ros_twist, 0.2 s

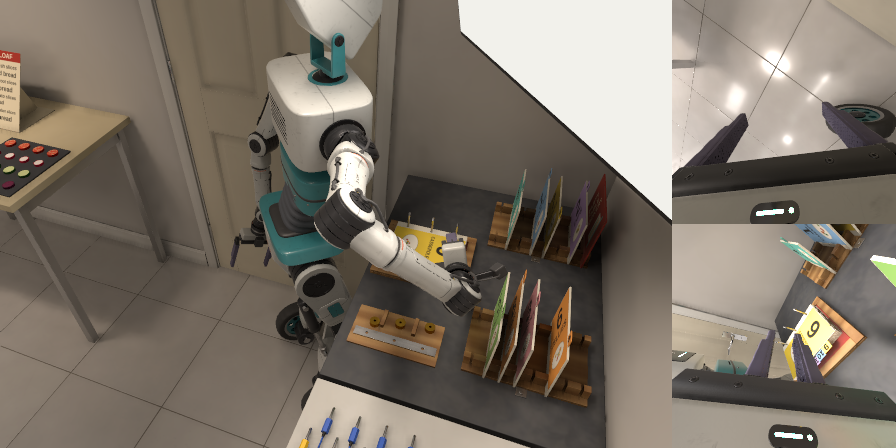R 253 -387 1002, 44 83 -35, 6 -42 -91, 30. L -181 327 393, -34 0 -94, 94 3 -34, 128. Base. Camera -289 -1131 1860, 23 71 -67, 95 -33 -2

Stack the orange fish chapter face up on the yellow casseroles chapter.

right_twist: {linear: {x: 0.070, y: -0.151, z: 0.068}, angular: {x: -0.40, y: -0.25, z: 0.51}}
right_gripper: {position: 0.026}
left_twist: {linear: {x: 0.000, y: 0.000, z: 0.000}, angular: {x: 0.00, y: 0.00, z: 0.00}}
left_gripper: {position: 0.128}
cmd_vel: {linear: {x: 0.000, y: 0.000}, angular: {z: 0.00}}
